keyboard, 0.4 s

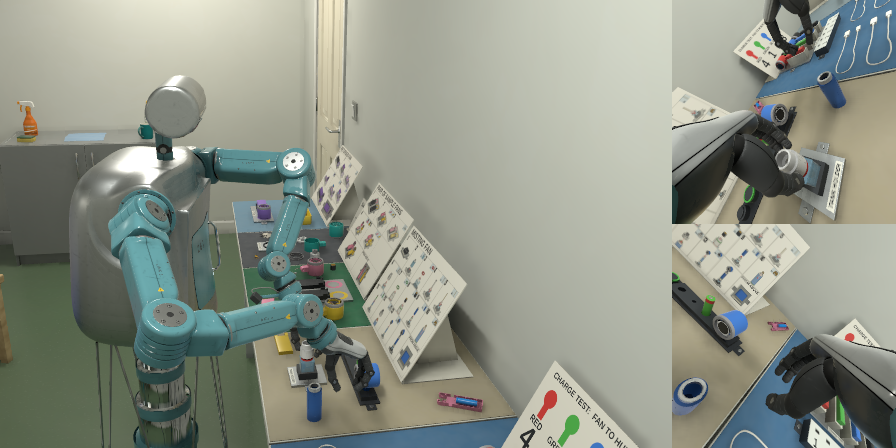R 39 787 1194, 0 100 0, 96 0 27, 28, tips 16 25 124, 24 68 125, 6 68 125. L -52 836 1424, 1 100 -1, -90 1 43, 40, tips 15 -19 124, 24 -74 126, 7 -75 126. Base. Camera 920, 1 34 94, 100 -2 0

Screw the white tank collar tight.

L> a1 w2 q37
